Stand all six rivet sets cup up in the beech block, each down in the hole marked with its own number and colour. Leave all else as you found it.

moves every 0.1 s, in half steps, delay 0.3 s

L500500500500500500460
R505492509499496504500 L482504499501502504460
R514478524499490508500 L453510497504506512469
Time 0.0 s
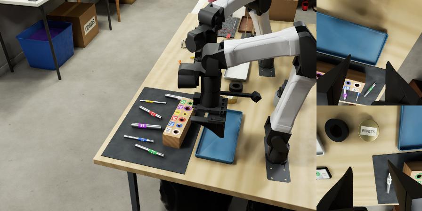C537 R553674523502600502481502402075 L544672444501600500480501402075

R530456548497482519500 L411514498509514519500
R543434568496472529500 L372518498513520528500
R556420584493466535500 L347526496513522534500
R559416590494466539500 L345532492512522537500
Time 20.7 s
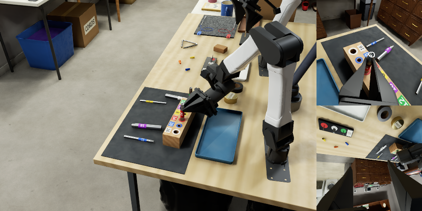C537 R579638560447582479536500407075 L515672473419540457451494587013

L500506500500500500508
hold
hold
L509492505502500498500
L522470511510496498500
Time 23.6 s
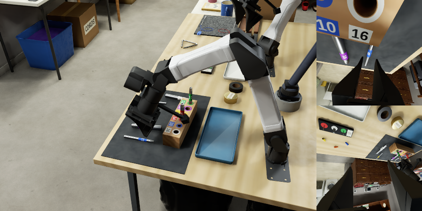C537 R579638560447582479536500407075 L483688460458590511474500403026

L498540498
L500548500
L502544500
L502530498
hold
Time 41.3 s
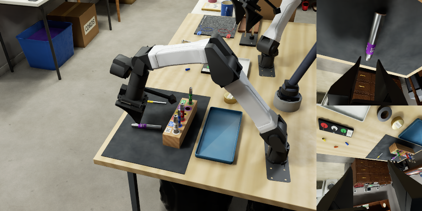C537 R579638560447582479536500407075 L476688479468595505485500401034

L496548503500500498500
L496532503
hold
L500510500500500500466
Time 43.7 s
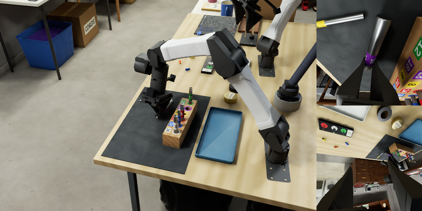C537 R579638560447582479536500407075 L496696494483595474587502450017

hold
hold
hold
L497496507503500504517
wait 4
L495496507
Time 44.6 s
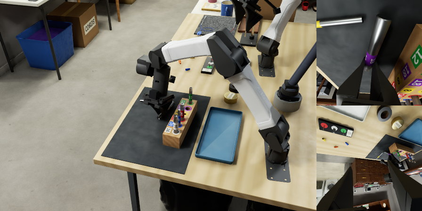C537 R579638560447582479536500407075 L496696494483595473587502451017

L497494505508500499500
L499492504519500489500
L501492504537500476500
L498496502554498469500
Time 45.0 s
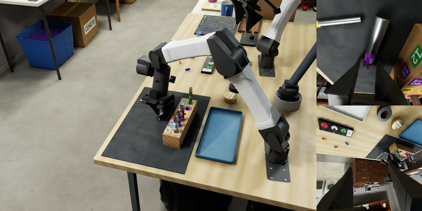C537 R579638560447582479536500407075 L496696494483595473587502452034

L498500502561498464500
L501502504563500462500
L503510504552502470500
L500518502533500481500
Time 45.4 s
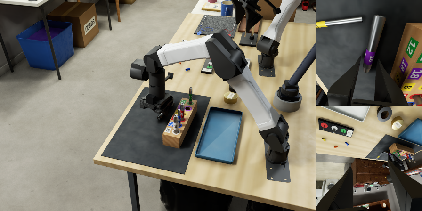C537 R579638560447582479536500407075 L496695494500600501588500452034

L500518500515500492500
L500512498506500497500
L502512500502500498466
hold
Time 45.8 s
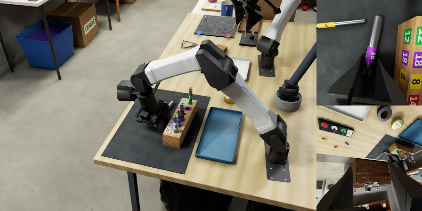C537 R579638560447582479536500407075 L497697495518594530588499452034

hold
hold
hold
hold
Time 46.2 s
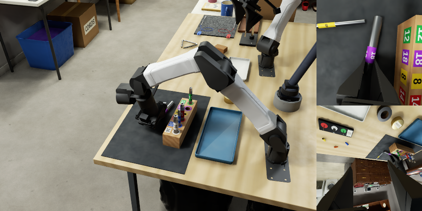C537 R579638560447582479536500407075 L497697495518593531588499452017

L501486506502502500500
L504454512505504503500
L512410510506512515500
L526368512507524531500
L543340518508538551500
L560340521510546563500
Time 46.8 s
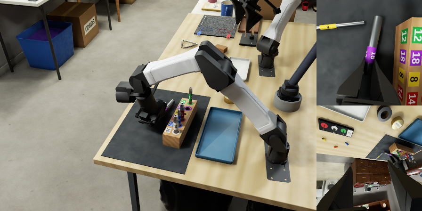C537 R579638560447582479536500407075 L498691495517594531586501449017

L571364515508548564500
L569390503504546562500
L563418488496544563500
L555434475488544569500
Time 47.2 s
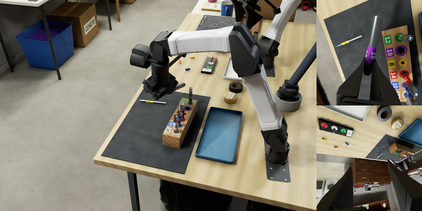C537 R579638560447582479536500407075 L507664498489594532561532428017

L541452465478544576500
L524462462471544584500
L504470473467542586500
L486472490469538588500
